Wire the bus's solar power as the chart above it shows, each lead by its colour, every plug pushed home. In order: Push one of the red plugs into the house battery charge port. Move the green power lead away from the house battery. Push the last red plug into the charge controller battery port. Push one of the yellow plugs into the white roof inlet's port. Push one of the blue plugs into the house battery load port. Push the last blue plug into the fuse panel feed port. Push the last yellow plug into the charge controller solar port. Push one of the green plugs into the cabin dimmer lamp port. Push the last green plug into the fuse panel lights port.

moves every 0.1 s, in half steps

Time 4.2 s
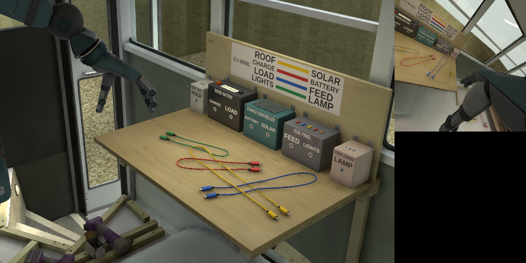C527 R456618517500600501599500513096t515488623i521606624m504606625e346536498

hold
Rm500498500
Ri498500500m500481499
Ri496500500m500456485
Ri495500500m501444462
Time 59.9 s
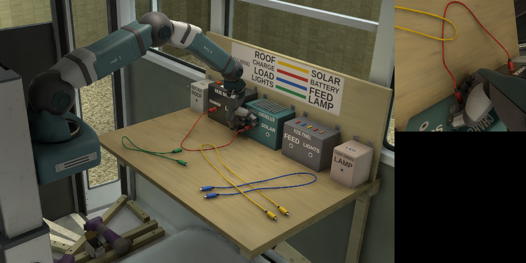C527 R547694645570570486444566550029t518516608i516577607m506544569e470592593

Rt497497498i500501500m500500504
Rt496497498m500500503
Rt497497499
R500494498t497497499
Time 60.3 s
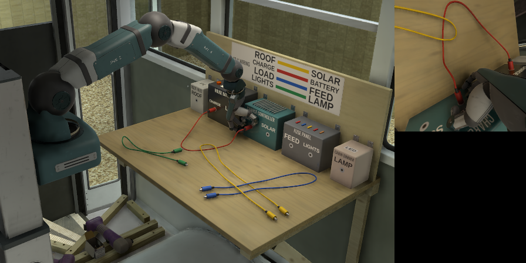C527 R547694645570570486444566550030t516516607i516578607m506543574e470592593

R488482490
R477468474500502500500
R474464446504512497500t500500499
R479466419509522496500t502501499
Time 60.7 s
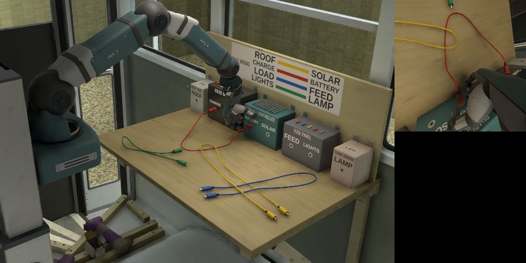C527 R544689641570569485445566551032t514514607i516578607m506544574e467581589

R486472405513532494500
R492476400517538493500t501501500
R495482399521542490500
R499486398522544490500
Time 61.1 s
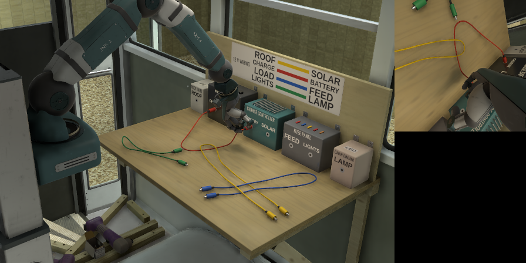C527 R541683618569568474468560573030t516516607i516578607m506544574e463567578

R503488394524548489500
R505490393526548489500
R507492395526548489500
R509496395528550487500
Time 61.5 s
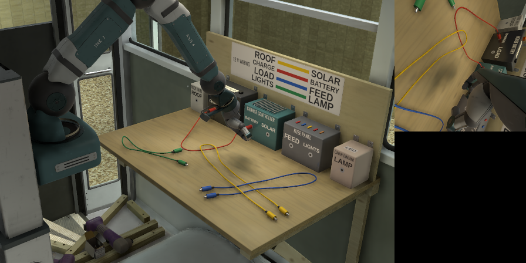C527 R541681598564568465498548588030t516516607i516578607m506544574e462559567

R509498393530550484500
R508500391530550484500
R508504391530548484500
R510506392530546484500
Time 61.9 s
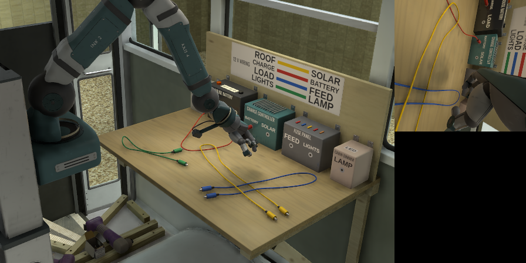C527 R542681572556571457541521589030t516516607i516578607m506544574e463557557

R510510392527544483500
R510514390525542483500
R512520392523540483500
R513528396520536486500
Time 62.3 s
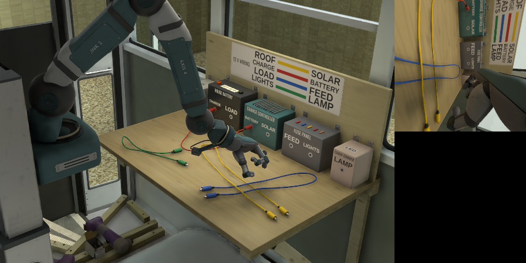C527 R544684549551573454569498573030t516516607i516578607m506544574e469561547

R513538404514530489500
R513546418508524490500
R510546445503514495500
R509538470500506498500
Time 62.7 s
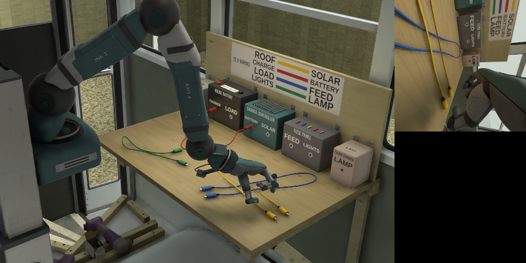C527 R547693533547574452580487559030t516516607i516578607m506544574e477570539

R504522487
hold
R500500498500500500500
hold
hold
